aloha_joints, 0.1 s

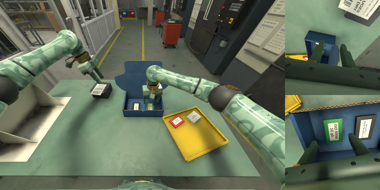R joints 79 13 -82 70 107 -107 84, 537 -57 80, 0 0 -100, -12 99 0, 78. L joints 90 37 -75 63 133 -110 -29, 594 248 212, 0 -32 -95, 100 -1 0, 40. Torso joints 362. Base. Head 0 46. Camera 138 0 550, 69 0 -72, 0 -100 0
[1.571, 0.646, -1.303, 1.097, 2.320, -1.921, -0.511, 0.36, 1.377, 0.222, -1.432, 1.228, 1.867, -1.866, 1.464, 0.71, 0.362, 0.000, 0.000, 0.000, -0.001, 0.803]

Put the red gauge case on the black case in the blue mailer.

[1.572, 0.645, -1.304, 1.099, 2.319, -1.920, -0.508, 0.36, 1.429, 0.341, -1.424, 1.418, 1.977, -1.953, 1.461, 0.74, 0.362, 0.000, 0.000, 0.000, 0.001, 0.803]
